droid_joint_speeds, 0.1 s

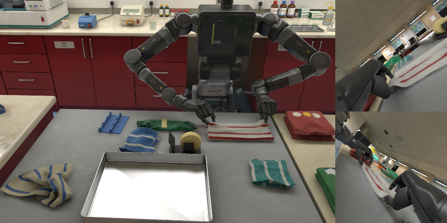R joints 42 53 -70 99 9 13 46, 481 -95 831, 40 58 -71, 40 59 71, 11, tips 15 29 124, 16 65 125, 6 44 74, -10 41 65, -22 39 60. L joints 59 45 -106 118 -37 -83 109, 475 149 830, 71 1 -71, -71 0 -71, 11, tips 15 -28 124, 15 -65 126, 7 -44 74, -10 -40 66, -22 -40 58. Torso joints 277. Base. Camera 1577 -237 1520, -86 -4 -51, -4 100 0

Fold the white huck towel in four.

[-0.02, 0.04, 0.02, 0.04, 0.01, 0.00, 0.00, 0.84, 0.000, 0.000, 0.000, 0.000, 0.000, 0.000, 0.000, 0.000, 0.000, 0.000, 0.000, 0.000, 0.000, 0.000, 0.000, -0.02, 0.03, 0.00, 0.07, -0.03, -0.04, -0.02, 0.85, 0.000, 0.009, 0.000, 0.000, 0.000, 0.000, 0.000, 0.000, 0.000, 0.000, 0.000, 0.000, 0.007, 0.006, 0.011, 0.000, 0.000, 0.000, 0.00]
